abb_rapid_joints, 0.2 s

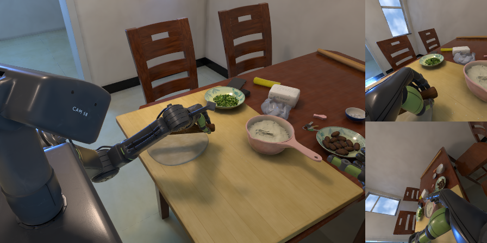R joints 43 31 -6 102 -99 64 -97, 558 -147 1093, 7 100 7, 95 -4 -32, 96, tips 15 -12 123, 21 106 124, 4 106 125, -13 107 122, -28 104 102. L joints 28 31 -15 113 -3 -92 79, 565 329 872, 51 -8 -85, -50 -84 -22, 22, tips 16 -27 124, 20 -64 125, 4 -64 125, -13 -61 122, -28 -61 109. Torso joints 319. Camera 54 -341 1498, 42 69 -58, 85 -53 -2
T_ROB_R: MoveAbsJ [42.6,31.2,-5.9,101.9,-99.1,63.7,-97.2], vmax, fine, tool0;
T_ROB_R: g_MoveTo 96.0;
T_ROB_R: Set_thumb [14.9,-12.0,123.1];
T_ROB_R: Set_index [21.1,105.6,124.2];
T_ROB_R: Set_middle [3.9,106.3,125.3];
T_ROB_R: Set_ring [-12.5,106.7,121.6];
T_ROB_R: Set_little [-28.1,104.4,102.2];
T_ROB_L: MoveAbsJ [28.1,30.7,-15.2,113.2,-3.4,-91.9,79.4], vmax, fine, tool0;
T_ROB_L: g_MoveTo 22.2;
T_ROB_L: Set_thumb [15.7,-26.7,124.1];
T_ROB_L: Set_index [20.2,-63.9,125.3];
T_ROB_L: Set_middle [4.1,-63.8,125.1];
T_ROB_L: Set_ring [-12.6,-61.0,121.7];
T_ROB_L: Set_little [-27.7,-61.4,109.3];
Set_torso [319.3];

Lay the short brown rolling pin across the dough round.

T_ROB_L: MoveAbsJ [25.7,31.0,-14.6,112.1,-4.1,-89.0,80.4], vmax, fine, tool0;
T_ROB_L: g_MoveTo 7.6;
T_ROB_L: Set_thumb [14.3,-58.8,111.1];
T_ROB_L: Set_index [20.2,-45.8,119.2];
T_ROB_L: Set_middle [4.8,-54.5,121.0];
T_ROB_L: Set_ring [-12.5,-56.2,120.2];
T_ROB_L: Set_little [-27.7,-60.3,108.5];
